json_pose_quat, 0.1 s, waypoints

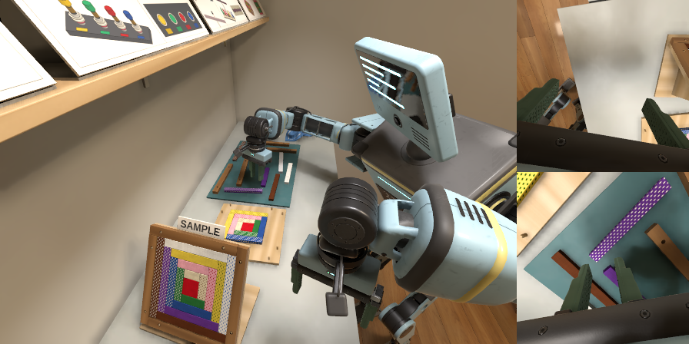R 476 -397 89, 2 -1 -100, 47 -88 2, 31. L 580 210 226, 0 -1 -100, 60 -80 0, 110. Base. Camera 779 404 666, -30 -78 -55, -92 38 -3
{"right": {"position": [0.476, -0.397, 0.089], "rotation": [0.009, 0.970, 0.243, 0.009], "gripper": 0.031}, "left": {"position": [0.580, 0.210, 0.226], "rotation": [0.002, 0.949, 0.316, -0.003], "gripper": 0.110}, "base": [0.000, 0.000, 0.000]}

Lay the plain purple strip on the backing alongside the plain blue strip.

{"right": {"position": [0.452, -0.422, 0.085], "rotation": [0.003, 0.935, 0.355, 0.003]}, "left": {"rotation": [0.004, 0.948, 0.317, 0.001]}}
